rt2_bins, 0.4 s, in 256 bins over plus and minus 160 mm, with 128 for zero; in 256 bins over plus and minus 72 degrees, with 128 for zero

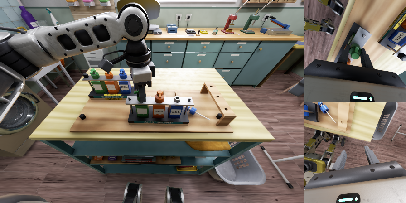R 350 -348 245, 1 0 -100, 51 -86 0, 56. L 388 68 150, 0 0 -100, 93 36 0, 33. Base. Head 5 46. Camera 120 7 397, 69 6 -72, 8 -100 0

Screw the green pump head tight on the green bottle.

0 128 128 128 128 128 128 126 128 128 128 128 128 50 202 128 128 128 128 128
